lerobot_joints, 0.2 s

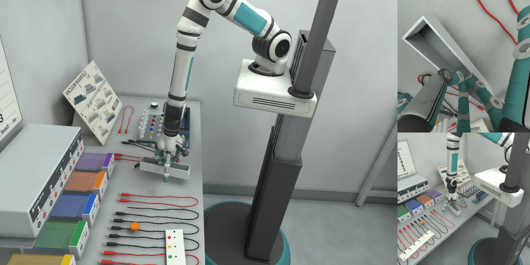R joints -40 53 119 -55 5 96, 393 260 86, 11 0 -99, 99 -2 11, 1, tips 0 -6 146, 107 -35 134, 6 8 147, -6 8 147, -107 -35 134. Torso joints 884. Base. Camera 143 1178 843, 12 -84 -53, -98 -19 9
{"j1.pos": -40.2, "j2.pos": 53.1, "j3.pos": 119.3, "j4.pos": -54.6, "j5.pos": 4.7, "j6.pos": 95.6, "grip.pos": 1, "thumb_x.pos": 0.0, "thumb_y.pos": -6.3, "thumb_z.pos": 145.5, "index_x.pos": 107.3, "index_y.pos": -34.7, "index_z.pos": 133.5, "middle_x.pos": 6.2, "middle_y.pos": 7.7, "middle_z.pos": 147.3, "ring_x.pos": -6.0, "ring_y.pos": 7.5, "ring_z.pos": 147.4, "little_x.pos": -107.0, "little_y.pos": -34.6, "little_z.pos": 134.1, "t1.pos": 884.1, "forward.pos": 0.0, "left.pos": 0.0, "turn_left.pos": 0.0}

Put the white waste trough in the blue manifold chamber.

{"j1.pos": -36.4, "j2.pos": 49.3, "j3.pos": 123.9, "j4.pos": -63.3, "j5.pos": 5.2, "j6.pos": 108.0, "grip.pos": 0, "thumb_x.pos": 0.0, "thumb_y.pos": 2.6, "thumb_z.pos": 140.4, "index_x.pos": 101.3, "index_y.pos": -32.7, "index_z.pos": 138.5, "middle_x.pos": -0.9, "middle_y.pos": -2.0, "middle_z.pos": 140.7, "ring_x.pos": 1.4, "ring_y.pos": -2.3, "ring_z.pos": 140.0, "little_x.pos": -101.0, "little_y.pos": -32.6, "little_z.pos": 139.1, "t1.pos": 884.1, "forward.pos": -0.1, "left.pos": 0.2, "turn_left.pos": 0.0}
